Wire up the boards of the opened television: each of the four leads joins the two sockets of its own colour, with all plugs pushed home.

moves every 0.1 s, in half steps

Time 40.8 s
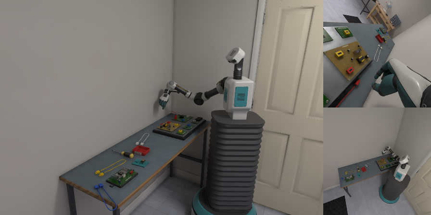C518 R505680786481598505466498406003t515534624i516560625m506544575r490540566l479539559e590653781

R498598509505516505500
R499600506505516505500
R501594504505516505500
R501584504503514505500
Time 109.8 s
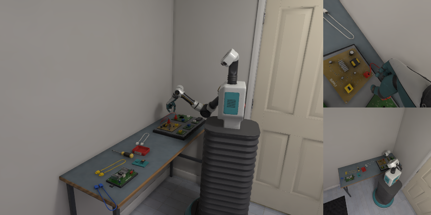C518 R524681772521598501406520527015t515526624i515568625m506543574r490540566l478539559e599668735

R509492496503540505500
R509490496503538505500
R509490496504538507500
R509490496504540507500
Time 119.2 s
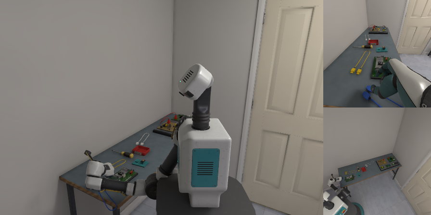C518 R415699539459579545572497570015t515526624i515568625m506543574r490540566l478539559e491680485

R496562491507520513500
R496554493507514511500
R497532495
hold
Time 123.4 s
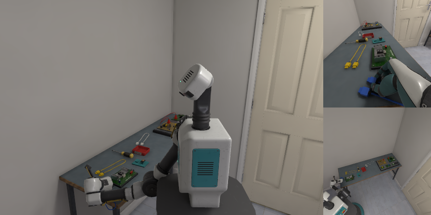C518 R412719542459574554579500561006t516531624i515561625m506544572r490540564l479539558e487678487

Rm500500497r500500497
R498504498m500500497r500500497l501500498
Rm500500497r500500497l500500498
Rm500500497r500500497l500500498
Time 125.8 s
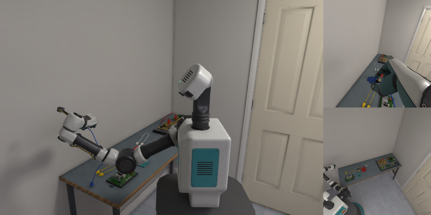C518 R395624547472579555550463578006t517532624i515561625m506545562r490543556l478542551e457648489

R478388503499484488500
R478390503499484488500
R480400502500484490500
R484420502498486492500
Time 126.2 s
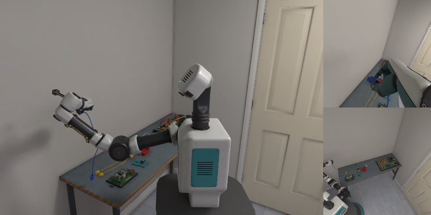C518 R392603547473582551537460584006t517532624i515561625m506545562r490543556l478542551e450632490

R490454500499492496500t500515495
hold
hold
hold
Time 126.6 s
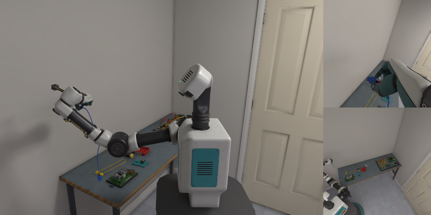C518 R392599548472582550535460585006t517532624i515561625m506545562r490543556l478542551e448627490

hold
R495502495
hold
hold
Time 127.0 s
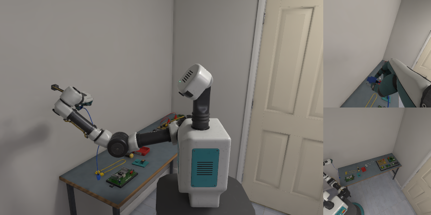C518 R392599547472582550535460585006t517532624i515561625m506545562r490543556l478542551e448627490

hold
hold
hold
B500497499
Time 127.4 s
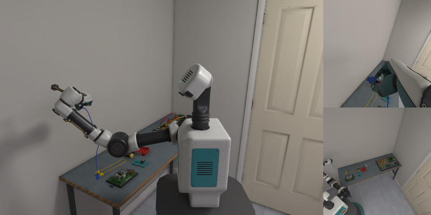C518 R391599547472582550535460585006t517532624i515561625m506545562r490543556l478542551e448627490

B499493497
B499489494
R497504505t499515496 B499485492
B499481490
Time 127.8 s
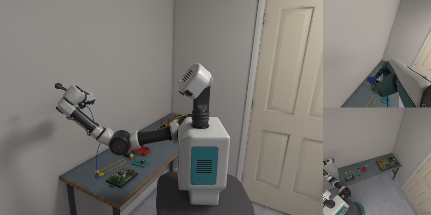C518 R394599555473582551537460584007t516531624i515561625m506545562r490543556l478542551e449627496

B498477489
B497473486
B497469484
B497466482
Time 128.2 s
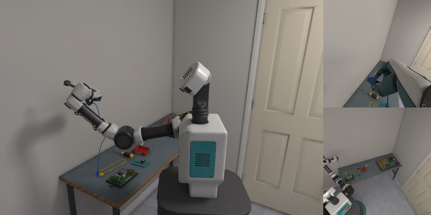C518 R400599572475582552540460582007t516531625i515561625m506545562r490543556l478542551e452627510

B496463481
B496460480
R495502497 B496456478
Rt501516495 B495454476
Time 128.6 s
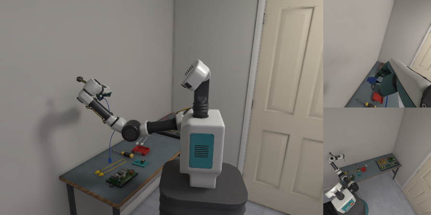C518 R409599597478582553545460580007t516531625i515561625m506545562r490543556l478542551e458627530

B495451475
B495450474
B495448474
B494446472
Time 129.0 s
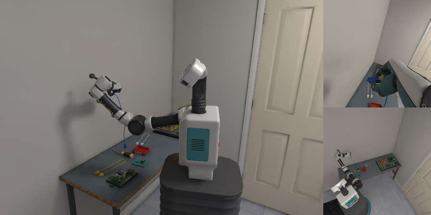C518 R421599625483582555551460576007t516531625i515561625m506545562r490543556l478542551e468628559

B494444471
B494443471
B494442471
B494443471
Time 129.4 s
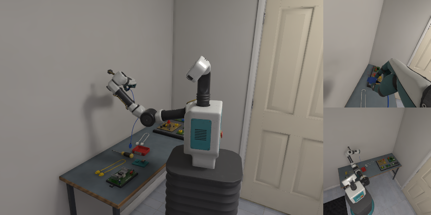C518 R442600660487582556557460572007t516531625i515561625m506545562r490543556l478542551e481628588

B494443471
B494444471
B494445471
B494444471
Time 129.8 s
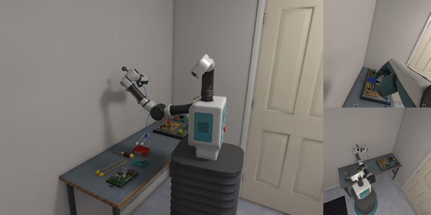C518 R463599690492582557563460567007t516531625i515561625m506545562r490543556l478542551e496628615

B494446473
B494448474
B495449474
B495451475
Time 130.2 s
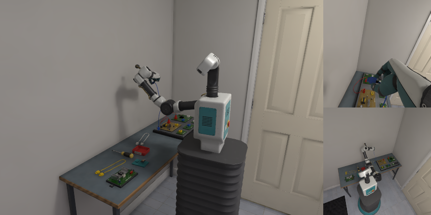C518 R485599716496582557568460562007t516531625i515561625m506545562r490543556l478542551e512628639

B495455476
Rt502516494i502486495 B495457478
B496459479
B497462481
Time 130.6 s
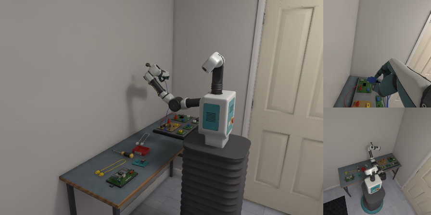C518 R504599736500582557572460557006t516532624i515561625m506545562r490543556l478542551e527628658

B497466482
B497470485
B497473486
B498477488
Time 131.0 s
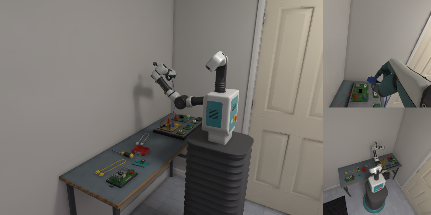C518 R518599749503582557574460554006t516532624i515561625m506545562r490543556l478542551e538628671

B499481490
B499485493
B499489495
B499494496
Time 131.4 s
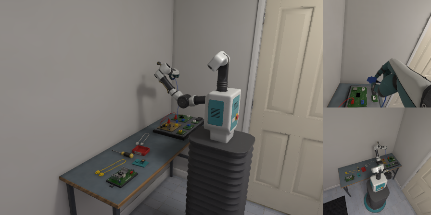C518 R525600756504582557575460552006t516532624i515561625m506545562r490543556l478542551e544628678

hold
hold
hold
hold
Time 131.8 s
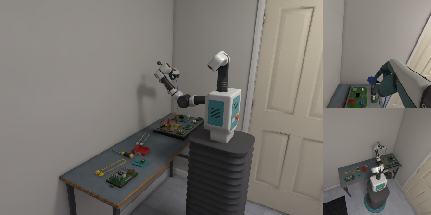C518 R525599755504582557575460552006t516532624i515561625m506545562r490543556l478542551e545628678

hold
hold
hold
hold
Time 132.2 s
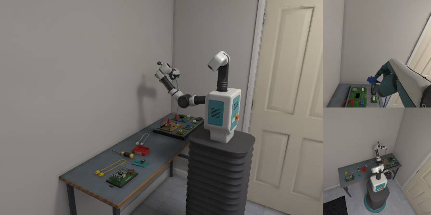C518 R526599756504582557575460552006t516532624i515561625m506545562r490543556l478542551e545628679

hold
R501496496
hold
hold
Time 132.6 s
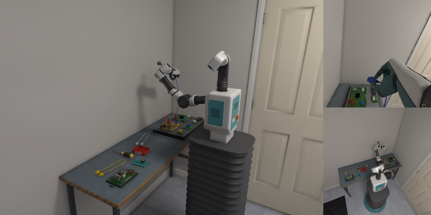C518 R526599756504582557575460552006t516532624i515561625m506545562r490543556l478542551e545628679

hold
hold
hold
hold
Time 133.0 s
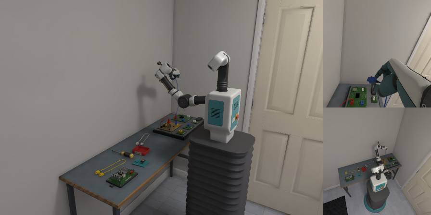C518 R526599756504582557575460552006t516532624i515561625m506545562r490543556l478542551e545628679

hold
hold
hold
R508524498496500491500
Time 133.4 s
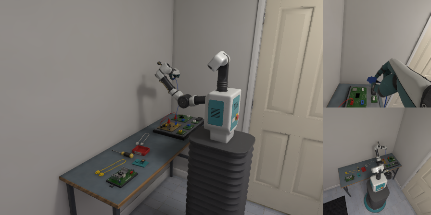C518 R526600756504582557575460552006t516532624i515561625m506545562r490543556l478542551e545628679

R516554498490502482500
R525582501484502475500
R531592501481502471500
R535600502481502470500t501515496i503484495
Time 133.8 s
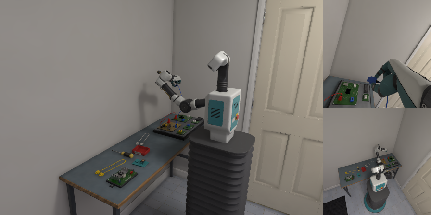C518 R531618756520586547568453556006t516532624i515561625m506545562r490543556l478542551e549638679

R536600504481502470500
R536600504481500471500
R538602504479500472500
R540600505477500472500
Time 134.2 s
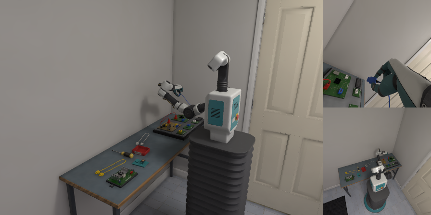C518 R540639757538586535558448563007t516532624i516561626m506545562r490543556l478542551e557650678

R541598507478500474500
R541600507476500477500
R539602508473500480500
R538600506472502484500t501517495i502483494
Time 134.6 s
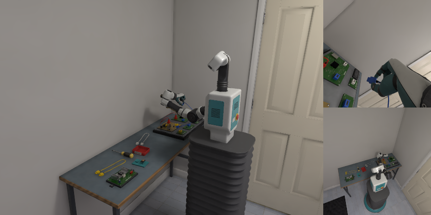C518 R548660759552583520550452572006t516532624i516561626m506545562r490543556l478542551e564658679

R536600504470504486500t501515495i502485494
R533602501469506491500
R530600497466506493500t502517494i503483494
R529600491465508498500t502521493i503480493
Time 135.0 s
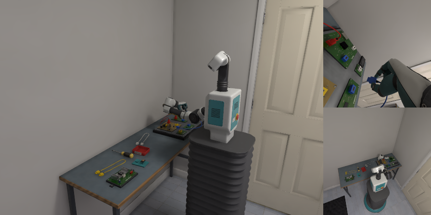C518 R555682759558582498550466580006t517532624i516561625m506545562r490543556l478542551e568660680

R524592488467508501500t502524491i503477491
R514574489478506503500t502526489i504474488
R506558492t503529488i506471486
R501530496t503532486i506468484
